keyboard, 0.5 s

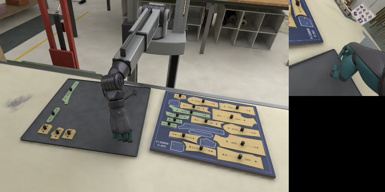R -52 646 536, -1 100 1, 35 1 -94, 8, tips 18 29 104, 18 67 105, 7 37 87, -9 32 78, -18 32 70. Base. Camera 685, 2 62 78, 100 -4 0

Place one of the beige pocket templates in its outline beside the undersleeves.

> a123 w19 q8
